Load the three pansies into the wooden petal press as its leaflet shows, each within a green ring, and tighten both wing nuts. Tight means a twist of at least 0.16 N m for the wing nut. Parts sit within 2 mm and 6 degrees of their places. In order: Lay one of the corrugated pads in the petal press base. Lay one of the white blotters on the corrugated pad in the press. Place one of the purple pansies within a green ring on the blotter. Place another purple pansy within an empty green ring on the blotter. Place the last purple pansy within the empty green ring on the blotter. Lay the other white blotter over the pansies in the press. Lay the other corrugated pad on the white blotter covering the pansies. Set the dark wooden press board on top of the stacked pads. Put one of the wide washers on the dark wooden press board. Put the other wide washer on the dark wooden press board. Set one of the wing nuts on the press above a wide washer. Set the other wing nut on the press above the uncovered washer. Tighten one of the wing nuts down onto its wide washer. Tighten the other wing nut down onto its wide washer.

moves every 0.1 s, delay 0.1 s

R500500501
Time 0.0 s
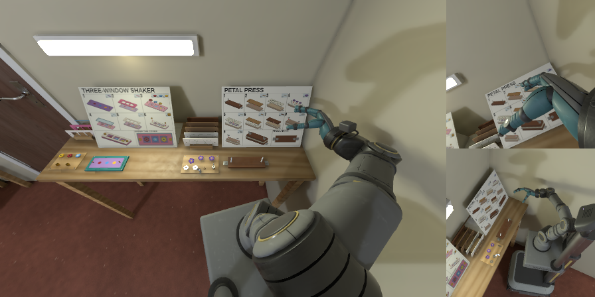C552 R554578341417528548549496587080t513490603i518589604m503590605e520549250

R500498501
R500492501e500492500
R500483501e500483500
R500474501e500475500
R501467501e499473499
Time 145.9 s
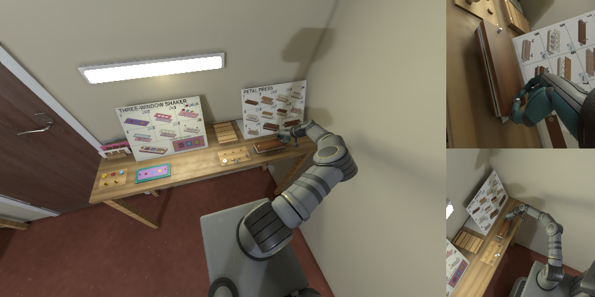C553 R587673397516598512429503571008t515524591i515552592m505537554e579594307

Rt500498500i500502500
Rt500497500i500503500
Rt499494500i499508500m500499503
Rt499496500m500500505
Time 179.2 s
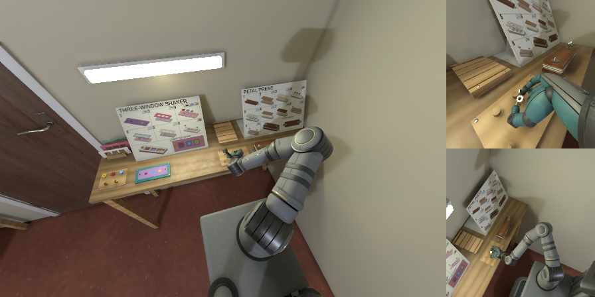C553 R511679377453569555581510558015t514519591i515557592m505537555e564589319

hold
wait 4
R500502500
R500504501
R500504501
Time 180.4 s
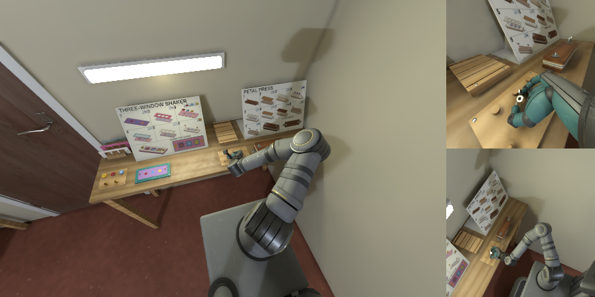C553 R511681377452569555581510557015t514519591i515557592m505537555e564590320

Rt500499500i500501500m500499500
Ri500501500m500499501
Rt499497500i500501500
Rt499497500i500502500
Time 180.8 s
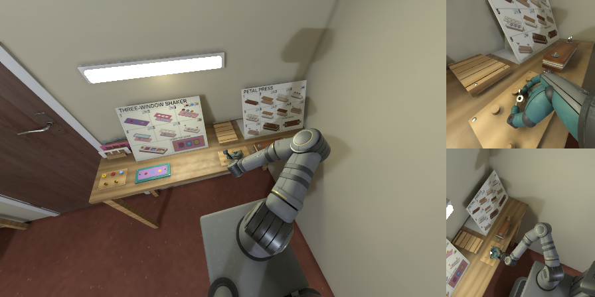C553 R511681377452569555581510557017t514518591i514559592m505536555e564590320

Rt499494500i499507499m500500501
Rt498493500i499509499m500500504
Rt498495500i499507499m500500505
Rt499498500m500500505
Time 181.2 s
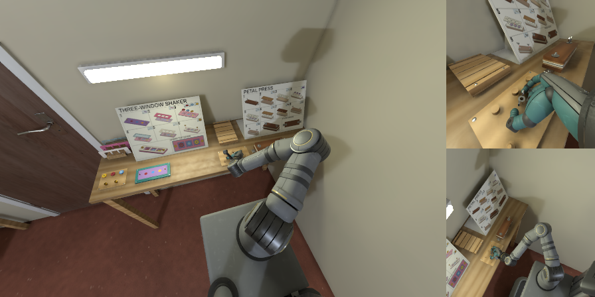C553 R511681377452569555581510557027t512511591i513566591m505536557e564590320

Rt501500500i499502500
Rm500501502
hold
hold
R501493501499499499500m500500501
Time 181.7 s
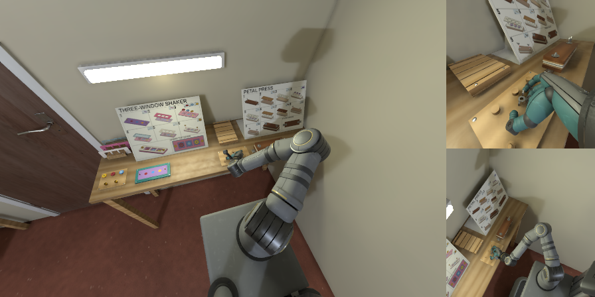C553 R511681377453569555581510557029t513511591i513568591m505537562e564590320

R501487502498496497500t500503499i500498500
R501484502498491493500t501506499i501492500
R501486502497487489500i501490500
R501491501497484486500i501495500
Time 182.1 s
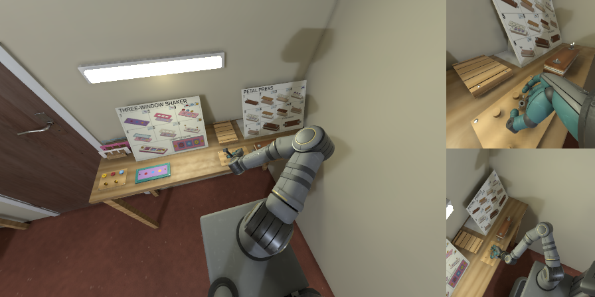C553 R511677377453572551578507562023t513514590i513564591m505537563e563586318

R501494501496482485500i500496500
R500497501496482485500t500501500i500498500e492483494
R500497501496482485500t500501500
R500498501497482485500t500504500
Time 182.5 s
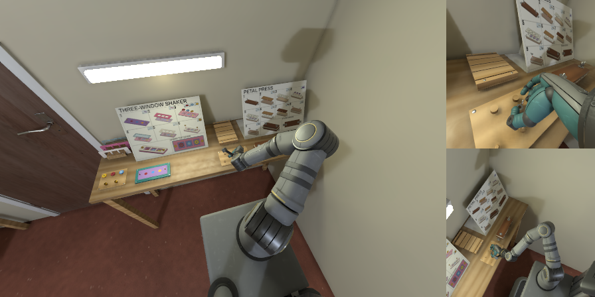C553 R511675377457582538564498577018t514517590i514558591m505537563e560579315

R500498501497481485500t500501500i500498500m500500499
R500498501497481485500t500503500i500496499m500500497
R500498502496482485500t501500500i500499500m499500500
R500498502496482486500t500503500i500499500m499500500
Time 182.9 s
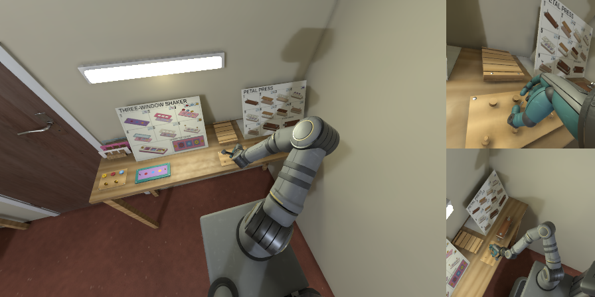C553 R512675377467591525542491590014t514520590i514556591m505537561e555572313

R499498501496482486500t501501500i500502500m500500502
R499499501497482486500t500501500i500502500
R500499501498482486500
R499500501499481486500
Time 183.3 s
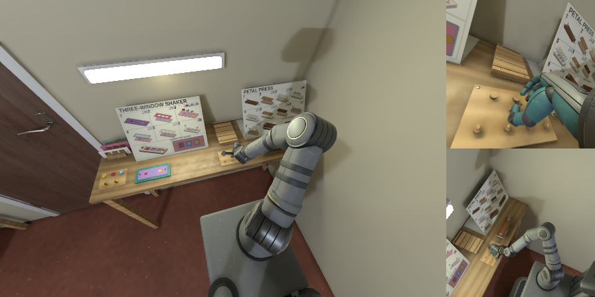C553 R512675377477596517523489597013t514521590i514557591m505536562e551569313

R500501500499480486500
R500501500500480487500
R500501500500480487500
R500501500500480487500
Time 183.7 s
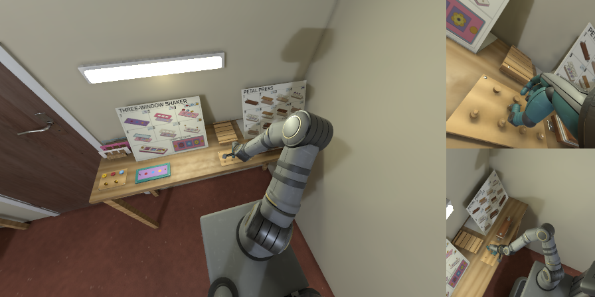C553 R512675377491599512495488599013t514521590i514558591m505537563e547567312

R500502500500480487500
R500502500500480487500
R500502500500480487500
R500501500500480487500
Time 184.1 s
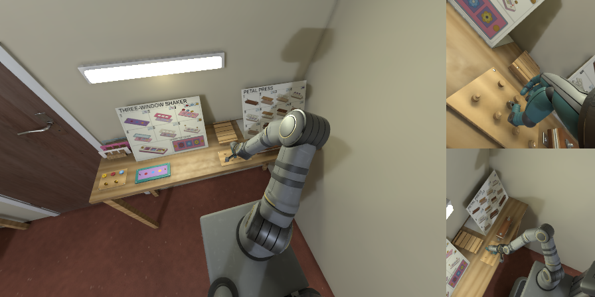C553 R512676376503599511470490595013t514521590i514558591m505537563e545566312

R499501500500481488500
R500502500500481488500
R500502500500481488500
R500502500500484489500
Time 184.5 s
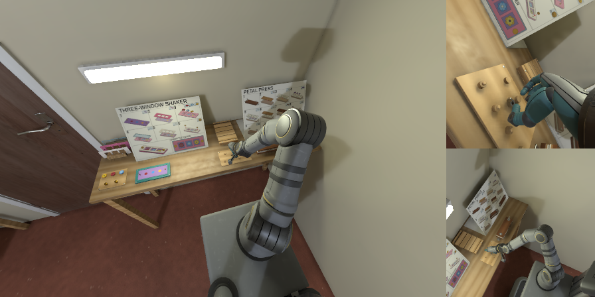C553 R513677376514598513451495587013t514521590i514558591m505537563e543566312

R500501500500488492500
R500501500500493495500
R500500500
hold
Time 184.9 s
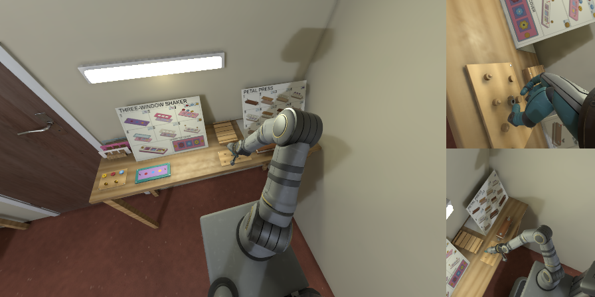C553 R513677376521597516439500579013t514521590i514558591m505537563e541565312

hold
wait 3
R501505501500499501500
R501511501500498501500e512511507
R502514501
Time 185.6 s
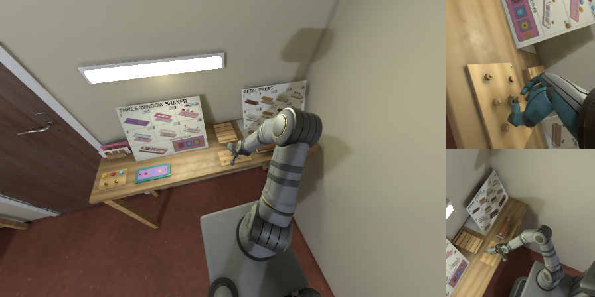C553 R513678376520597516439500579013t514521590i514558591m505537563e542567313

R501512501
R501508501
hold
hold
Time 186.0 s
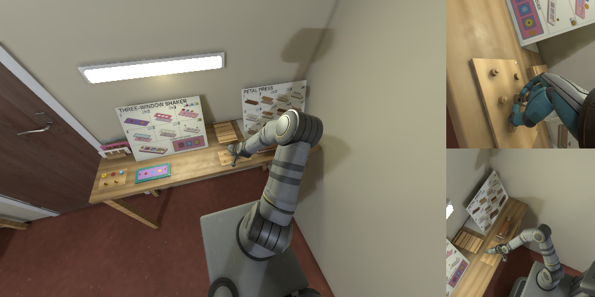C553 R513682377520597516438500578013t514521590i514558591m505537563e544569315

Rt500502500i500498500
Rt500505500i500496500
hold
Ri500496501
Ri500496501
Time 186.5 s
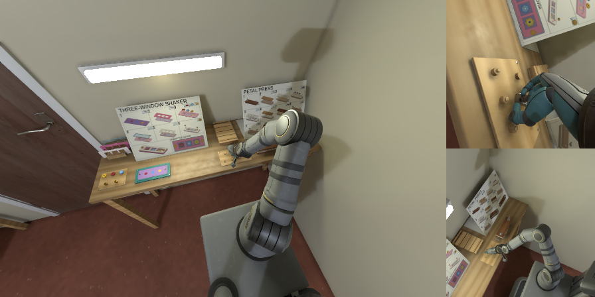C553 R513682377520597516438500578009t514524590i515555591m505537563e544569315

Rt500501500i500496500
Rt500502500i500495500
Rt500502500i500495500
Rt500498500i500500501
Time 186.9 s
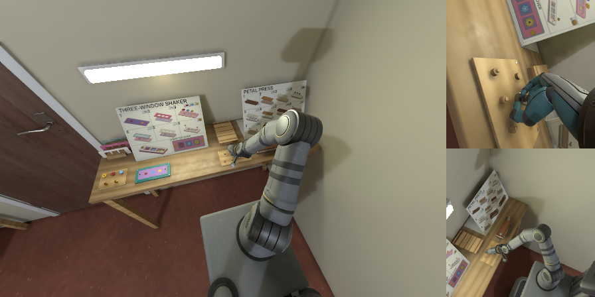C553 R513682377520597516438500578005t514526590i515551591m505537563e544569315

Rt500501499i500499499m500500499
Rt501504498i501497498m500500497
Rt501506497i501495497
Rm500500497
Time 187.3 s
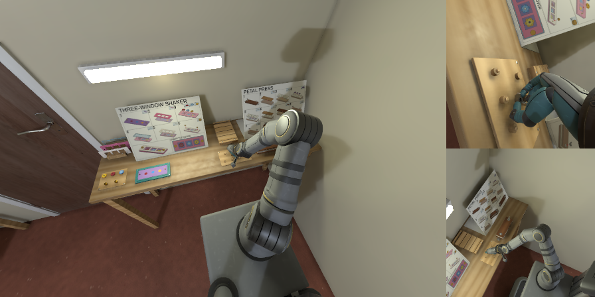C553 R513682377520597516438500578004t514527590i515550591m505537562e544569315

R500498500t501504499i501496499m500500497
R500495501t500502500i500498500
R500493501t500501500m500500497
R500492500
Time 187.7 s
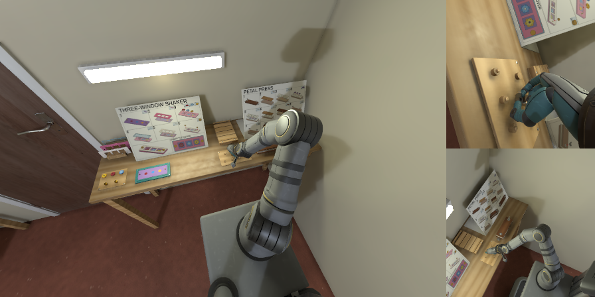C553 R513681377520597516438500578003t515527590i515550591m505537558e544568315

hold
Rt500503499i500497499
hold
R500499501
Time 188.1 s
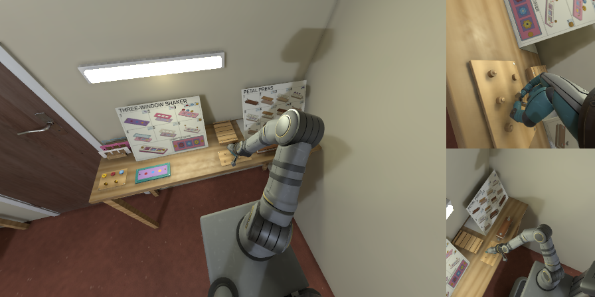C553 R513679377520597516438500578003t515527590i515549592m505537556e544567314

hold
hold
hold
R502489500
R504477501500501500500
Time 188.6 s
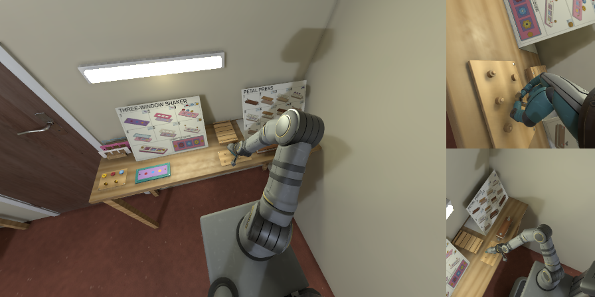C553 R513679377520597516438500578003t515527590i515550592m505537556e544567314

R514465504500504500500
R527461508501508500500
R543470512501512499500
R556483515502515499500
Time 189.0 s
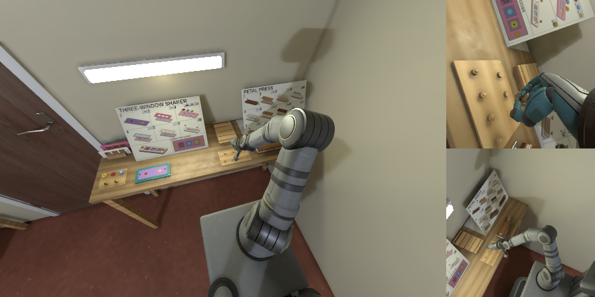C553 R521667379521596515444499583003t515527590i515550592m505537556e543560305

R563494517502517499500
R565499517503518500500
R557502515502516500500i501496498
R547505512502513500500
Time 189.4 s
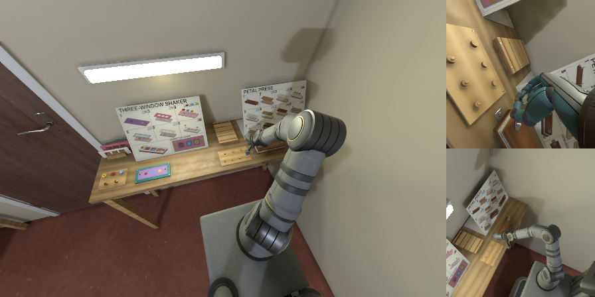C553 R542666384524596513461497592003t515527590i515549592m505537556e548561304

R534508509502508500500
R523511506501505500500
R513508504t500502500
R505504502
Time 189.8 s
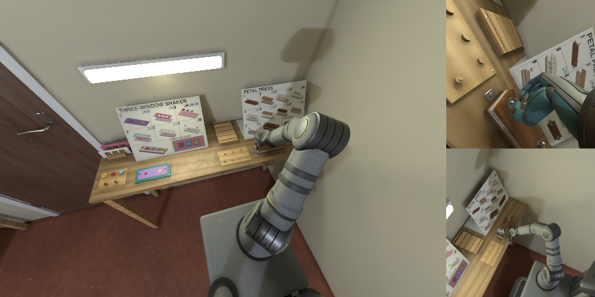C553 R551669387525596513469496595003t515527590i516549592m505537556e552564306

hold
hold
hold
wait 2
R500501500498502498500
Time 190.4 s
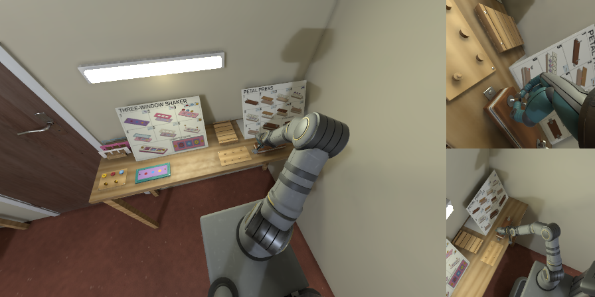C553 R551669387525596513469496595003t514527591i516549591m505537556e552564307

R500502501497503498500
R499501501496504497500
R499501501496503498500
hold
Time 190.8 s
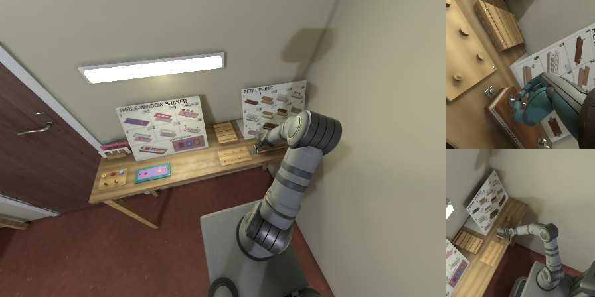C553 R552670387527596509471499596003t514527591i516549591m505537556e548564308

R500501501499501499500
R500502501
R501503501
R500503500
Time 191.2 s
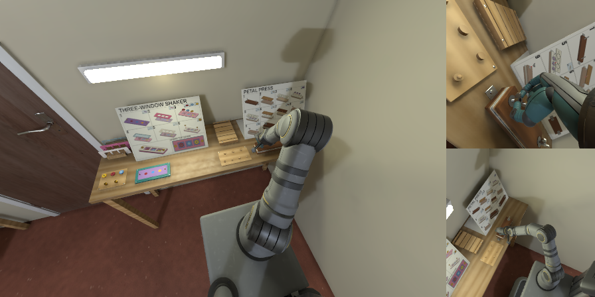C553 R551670387529595507473501596003t514527591i516549591m505537556e544564310

R500503500
R500503500
hold
hold
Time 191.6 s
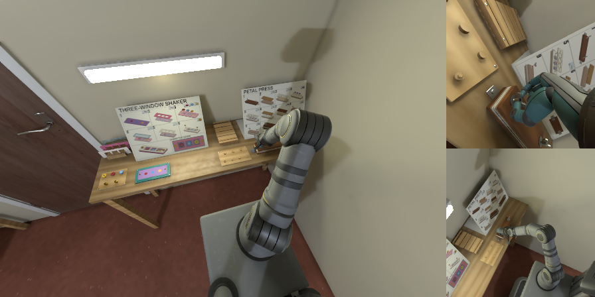C553 R551671387529595507473501596003t514526591i516549591m505537556e545564310

R500501500t501504498i500498499
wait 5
Rt500502500i500499500
Rt500499500i500499500
Ri500501500
Rt500498500i500502500
Rt500498500i500503500
Rt500497501i500503500
Rt500496500i499506500m500500502
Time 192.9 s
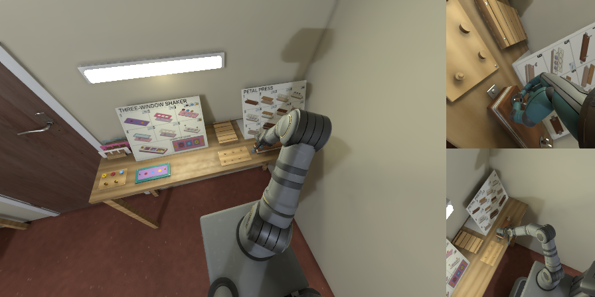C553 R551671387529595507473501596007t515524591i515551591m505537556e545565310

Rt500498500m500500504
Rm500500505
Rm500500504
Rm500500503
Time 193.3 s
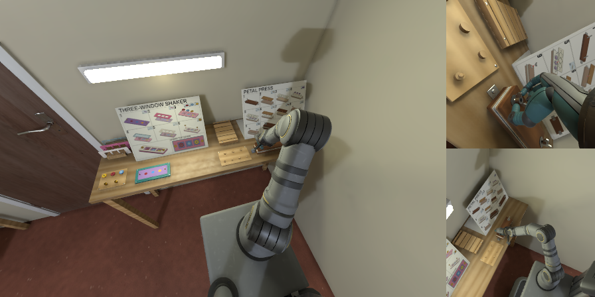C553 R551671387529595507473501596012t515522591i514557591m505536560e545565310

hold
hold
R500491500
R500483500500500501500
R501479501501500507500
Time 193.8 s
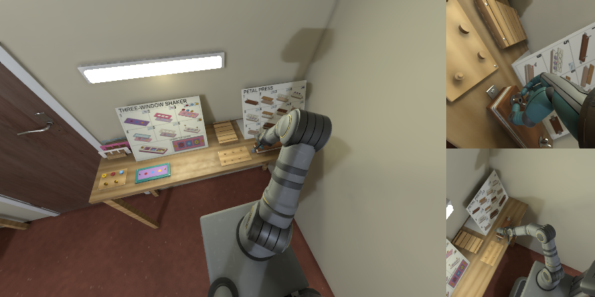C553 R551669387529596507473501596012t515522591i514557591m505536562e544563309

R502481503503499514500
R505486504505499519500
R505488505507498521500
R505490505507498522500
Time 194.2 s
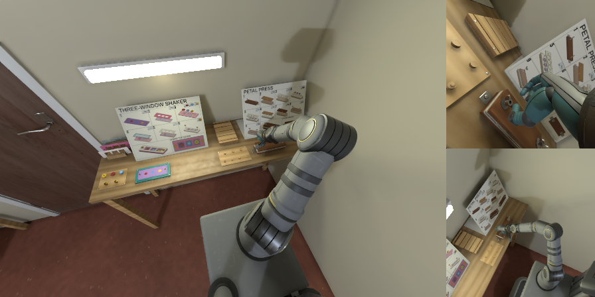C553 R552664388511599511473493596012t515522591i514557591m505536562e560565302

R505490506507498522500
R505492505506499519500
R504494504505499514500
hold
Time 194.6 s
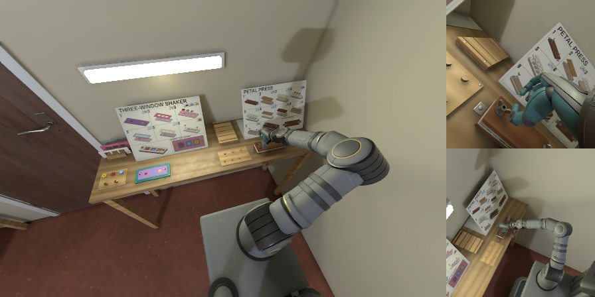C553 R552662390489598518474480594012t515522591i514557591m505536562e576576294

hold
hold
R500500500500500501500
R500500500
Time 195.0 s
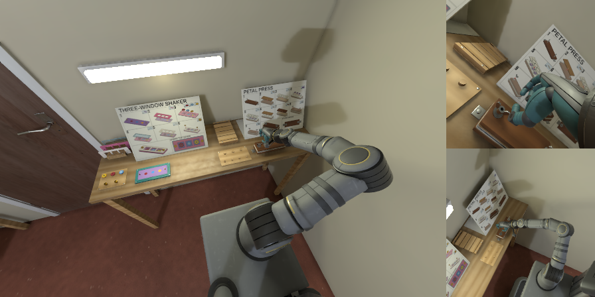C553 R552661390486597519474478594012t515522591i514557591m505536562e578578293

hold
hold
Rt503502501i500503502m500500501
Rt520511502i499515507m499499513
Rt536527496i501536506m498524538
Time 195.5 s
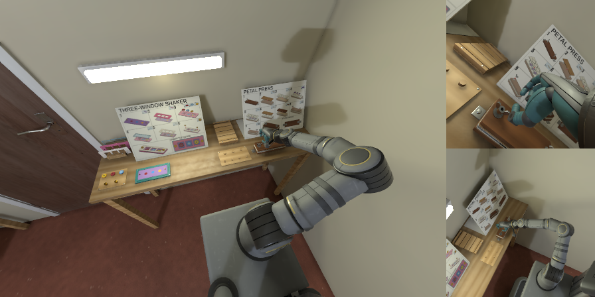C553 R552661390485597519474478594012t515522591i514557592m505536562e579578293

Rt538542485i503555491m498568537
Rt521549474i506544487m499586513
Rt498544473i507524487m500568490
Rt492527480i506508494
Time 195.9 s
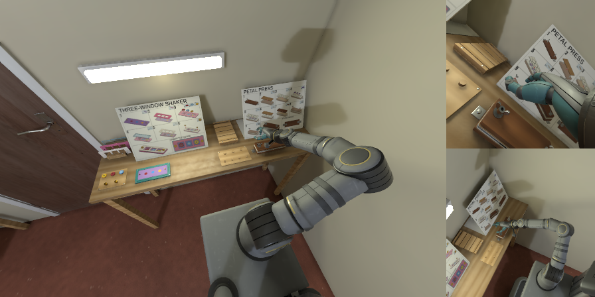C553 R552661390485597519474478594029t558559581i516609591m503593606e578578293

Rt493511491i502500501m500508494
Rt498495504i496482514m500483510
Rt495482511i493455522m500442512
Rt485471512i494434517m501419485
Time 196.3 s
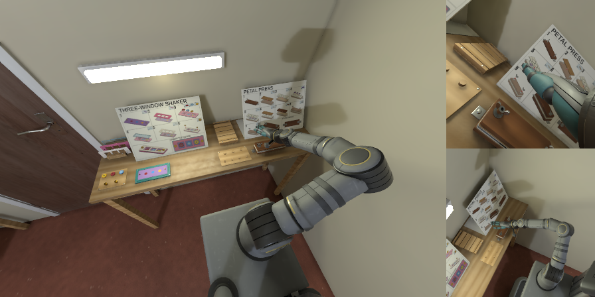C553 R552661390485597519474478594015t550583565i519607594m503614598e578578293

Rt474464503i498442506m502434462
Rt474468497i500462498m502468461
Rt482478494i501485497
Rt492490497i500495498m500499493
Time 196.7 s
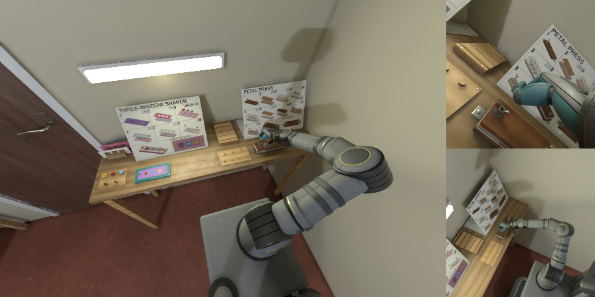C553 R552661390485597519474478594000t525545572i514543605m505537567e578578293

Rt495496497i500499500m500500497
R500502500t498498498i500499500
R499506500t498498498i500499500
R499510500501500499500
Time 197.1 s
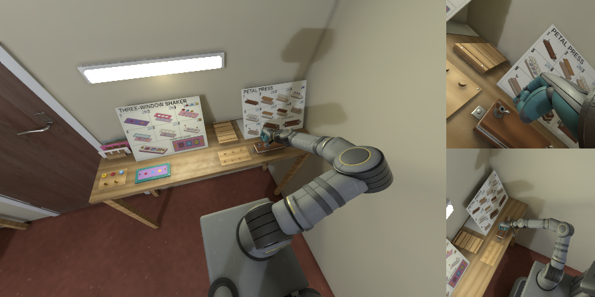C553 R552661390485597519474478594000t519538569i514542605m505537563e579578293

R499513501
R500513501
R500513501
R503510496
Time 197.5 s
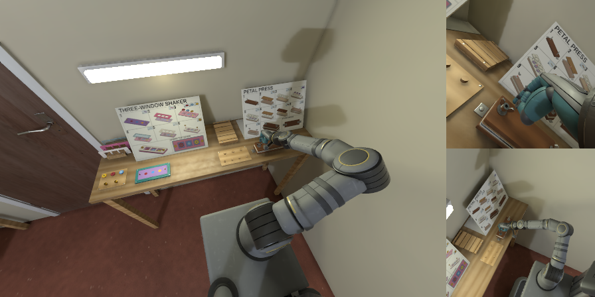C553 R552665390486597520474477594000t518537567i515540605m505537562e580581294

R509507489
R508499480
R500490474
R487484478
